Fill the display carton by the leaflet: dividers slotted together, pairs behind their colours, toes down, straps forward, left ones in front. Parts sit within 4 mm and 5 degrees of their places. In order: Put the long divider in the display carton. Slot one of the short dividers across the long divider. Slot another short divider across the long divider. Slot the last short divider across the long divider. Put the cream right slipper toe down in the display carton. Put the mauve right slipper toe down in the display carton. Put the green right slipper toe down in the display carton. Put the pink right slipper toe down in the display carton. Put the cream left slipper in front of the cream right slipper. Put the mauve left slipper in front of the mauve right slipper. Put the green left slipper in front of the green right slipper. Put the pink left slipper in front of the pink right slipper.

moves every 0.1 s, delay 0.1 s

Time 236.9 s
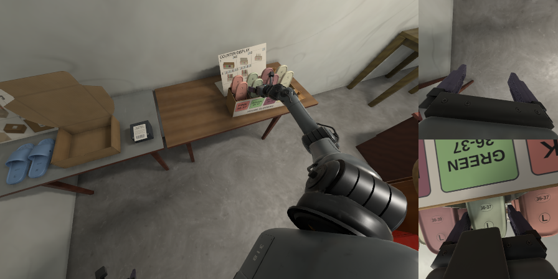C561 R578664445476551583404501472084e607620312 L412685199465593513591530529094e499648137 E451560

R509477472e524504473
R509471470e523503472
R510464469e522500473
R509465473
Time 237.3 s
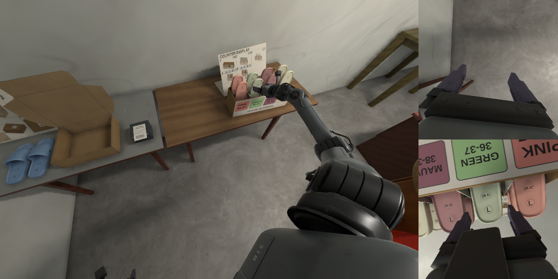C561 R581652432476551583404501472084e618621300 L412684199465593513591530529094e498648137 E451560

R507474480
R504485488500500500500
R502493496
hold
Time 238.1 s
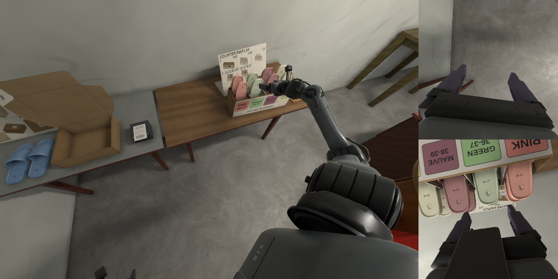C561 R584642425477551583404501472084e621620295 L412684199465593513591530529094e498648136 E451560

hold
hold
hold
hold
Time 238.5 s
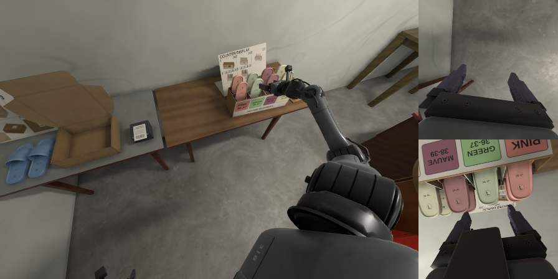C561 R584642425477551583404501472084e621620295 L412684199465593513591530529094e498648136 E451560

hold
hold
hold
hold
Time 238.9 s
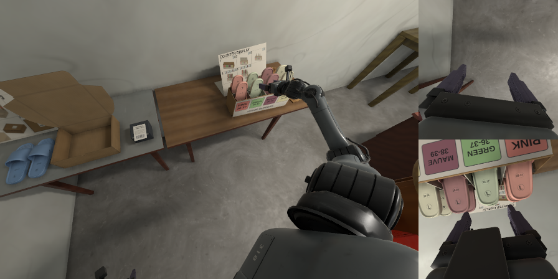C561 R584642425477551583404501472084e621620295 L412684199465593513591530529094e498648136 E451560

done
